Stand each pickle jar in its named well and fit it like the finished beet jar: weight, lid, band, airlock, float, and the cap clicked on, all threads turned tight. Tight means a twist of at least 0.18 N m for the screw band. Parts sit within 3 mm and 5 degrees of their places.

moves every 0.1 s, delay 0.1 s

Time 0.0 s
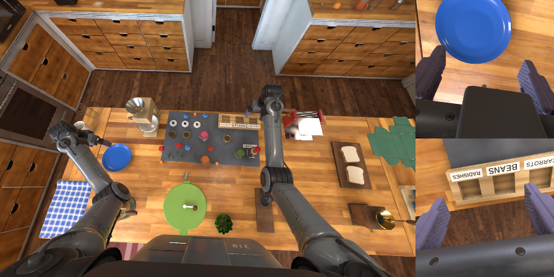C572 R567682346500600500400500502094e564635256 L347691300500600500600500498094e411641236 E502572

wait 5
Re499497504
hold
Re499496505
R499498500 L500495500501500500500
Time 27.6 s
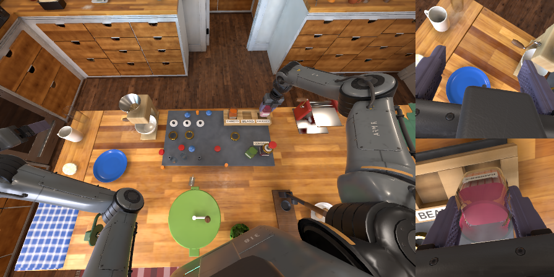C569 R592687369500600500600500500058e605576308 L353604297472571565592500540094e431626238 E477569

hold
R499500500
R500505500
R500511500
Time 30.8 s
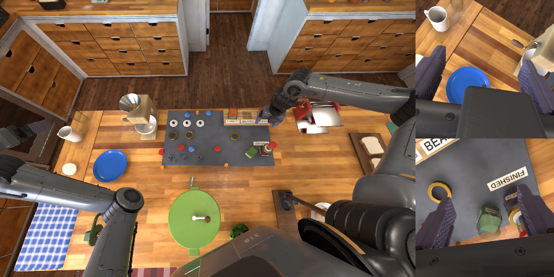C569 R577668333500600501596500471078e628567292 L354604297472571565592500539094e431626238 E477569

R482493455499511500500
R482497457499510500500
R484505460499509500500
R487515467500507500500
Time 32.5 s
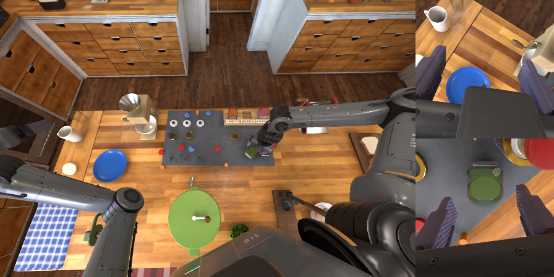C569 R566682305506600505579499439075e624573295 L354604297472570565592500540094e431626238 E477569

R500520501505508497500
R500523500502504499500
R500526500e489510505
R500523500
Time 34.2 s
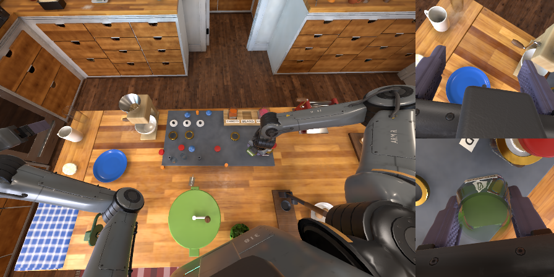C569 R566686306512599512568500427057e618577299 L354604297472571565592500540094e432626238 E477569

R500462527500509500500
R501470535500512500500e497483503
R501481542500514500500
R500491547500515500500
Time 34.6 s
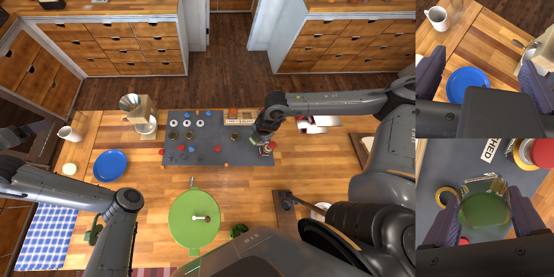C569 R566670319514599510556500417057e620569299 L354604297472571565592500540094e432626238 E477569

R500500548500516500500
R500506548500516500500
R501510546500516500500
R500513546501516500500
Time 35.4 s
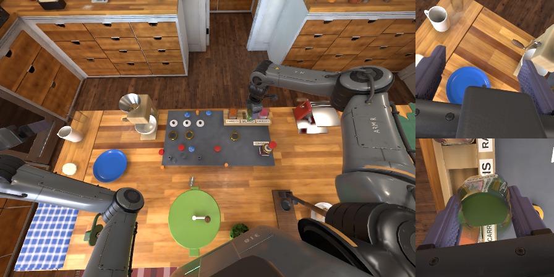C569 R567679360517599501510499401057e599573311 L354604297472570565592500540094e432626238 E477569

R501517522501507499500
R500513511501503500500
R501507504
hold
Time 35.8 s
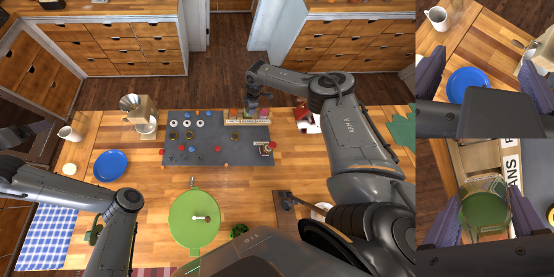C569 R567686369517599500500500400057e586580313 L354604297472571565592500540094e432626238 E477569

R500499501
hold
hold
R501505500
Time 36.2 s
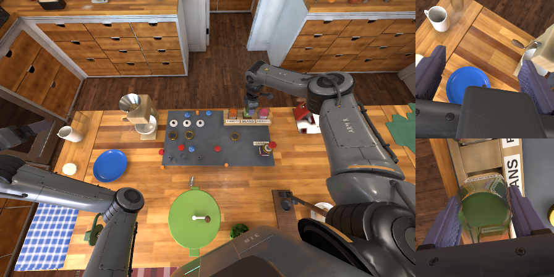C569 R567686369517599500500500400057e586580313 L354604297472571565592500540094e432626238 E477569

R501512500500501500500
R500517499
R500518500
R500516500
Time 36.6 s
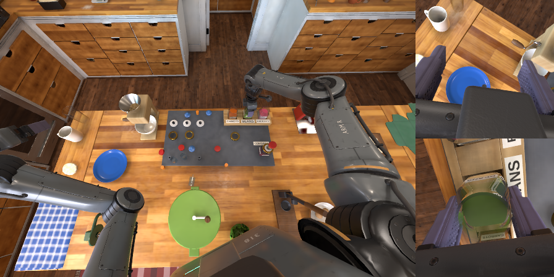C569 R567693369517599500499500400057e583585313 L354604297472571565592500540094e432626238 E477569

R500512501
R500506501
hold
hold
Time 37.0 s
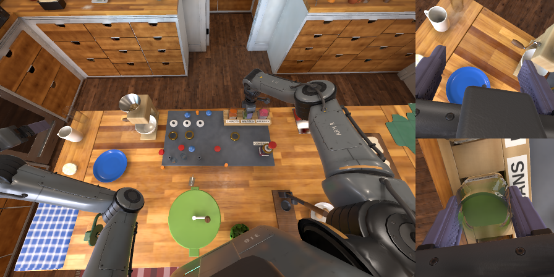C569 R567696369517599500500500400057e581587313 L354604297472570565592500540094e432626238 E477569

R501502499500500500510
hold
hold
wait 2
R500501500
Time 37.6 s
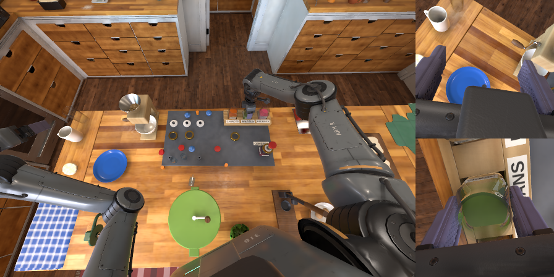C569 R567697369517599500500500400067e581588313 L354604297472571565592500540094e432626238 E477569

R500499501
R500493500
R500485499
R500474500
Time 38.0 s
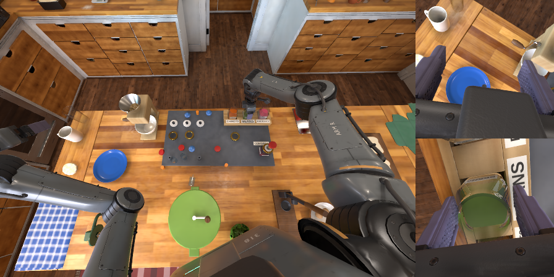C569 R567696369517599500500500400067e581587313 L354604297472571565592500540094e432626238 E477569

R499468500500500500460
R495472497
R487481492
R474489484499500501500e500489501
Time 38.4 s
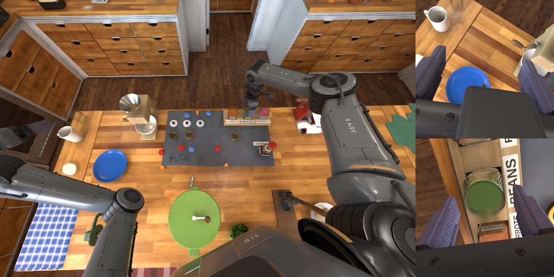C569 R566684368517599500500501400067e587579313 L354604297472570565592500540094e432626238 E477569

R463495477500500502500
R457499473500500502500
R456502472500500503500
R456504473
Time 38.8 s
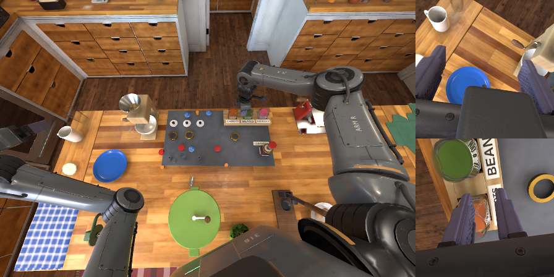C569 R551680359515599500500501400027e586577314 L354604297472571565592500540094e432626238 E477569

R456505473499500502500
R455506473499500503500
R456506473500500503500e479506502
R456506472500500503500e479504501
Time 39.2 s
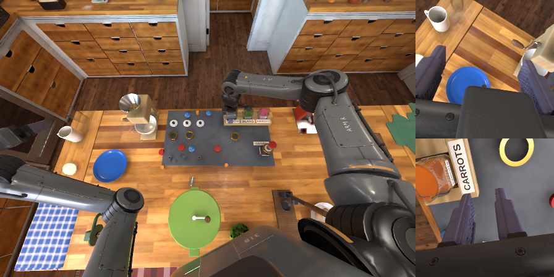C569 R529683346511599500500500400027e577580315 L354604297472571565592500540094e432626238 E477569

R456505473500500503500
R457506473500500502500
R456506473500500502500
R456506472500500503500
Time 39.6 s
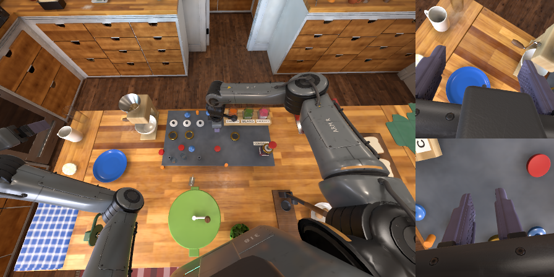C569 R509685333507600500500501400027e565584314 L354604297472571565592500540094e431626238 E477569

R456506473500500503500
R457508473500500503500
R457510473e466509491
R459512475499500502500e465507490
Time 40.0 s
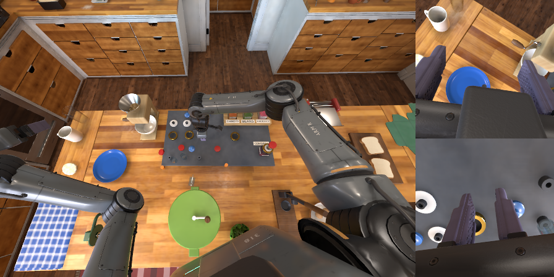C569 R492688323503600501499501400027e555588312 L354604297472571565592500540094e431626238 E477569

R463514478500500502500e469511488
R476514485500500502500e480511490
R488512492
R496508498
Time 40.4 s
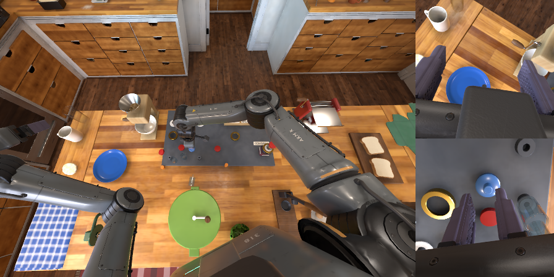C569 R476694313500600500499500400027e542592308 L353603297472571565592500540094e431626238 E477569

hold
hold
hold
hold
R500504500
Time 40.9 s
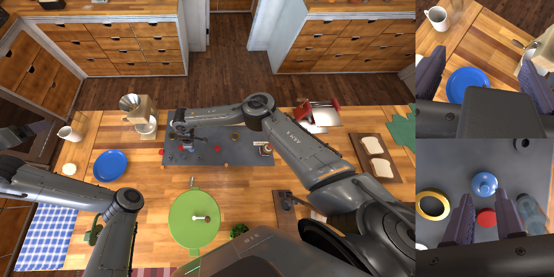C569 R475696313500600500499500400027e540594307 L354604297472571565592500540094e432626238 E477569

R500510500
R500517500
R500521500
R500518500
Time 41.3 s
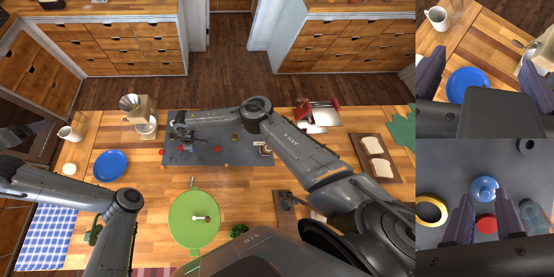C569 R475702313500600500499500400027e539596306 L354604297472571565592500540094e432626238 E477569

R501513500
R500506501
hold
hold
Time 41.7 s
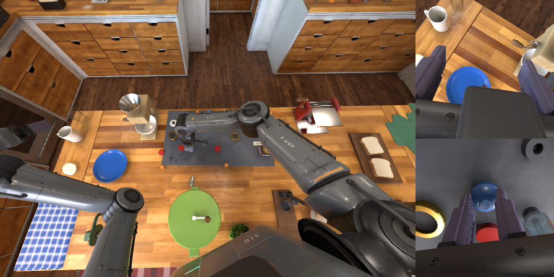C569 R476706313500600500499500400027e538599304 L354604297472571565592500540094e431626238 E477569

R500500499500500500481
hold
hold
hold
hold
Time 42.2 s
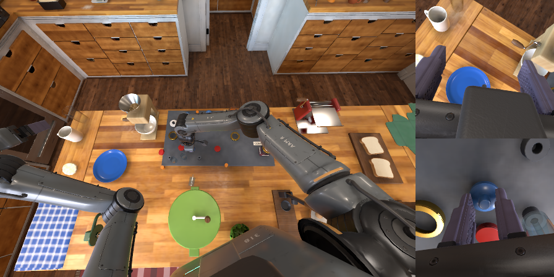C569 R476706313500600500499500400021e538599304 L354604297472571565592500540094e432626238 E477569

hold
R500499500
R501493501500500500495
R503486502
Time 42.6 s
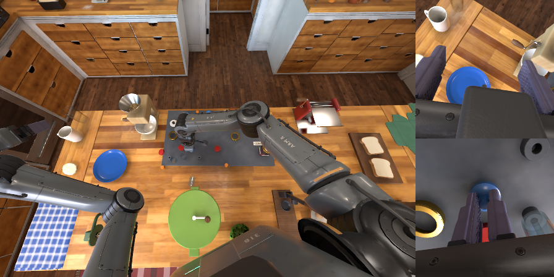C569 R476706313500600500499500400013e538599304 L354604297472571565592500540094e432626238 E477569

R512478508
R523473515
R532475521
R537479523e535481515
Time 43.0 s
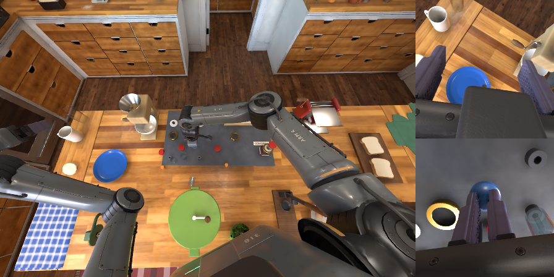C569 R483696317500600500499500400013e546594308 L354604297472570565592500540094e432626238 E477569

R540483524
R541486526
R541488526
R541489526
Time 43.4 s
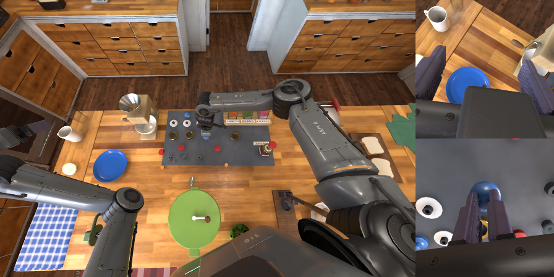C569 R501688328500600500499500400013e562587314 L354604297472571565592500540094e431626238 E477569

R541489525
R541490525
R541490526e529487499
R541489527e527486498
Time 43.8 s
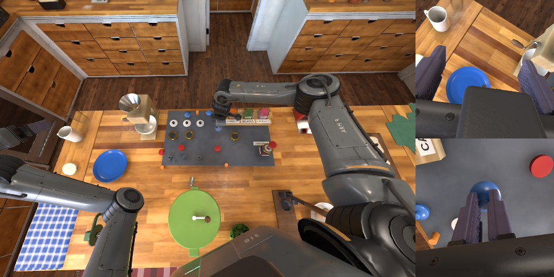C569 R519684340500600500499500400013e578582314 L354604297472571565592500540094e431626238 E477569

R541489526e526489497
R541490525e524491496
R542490526e521491496
R541489527
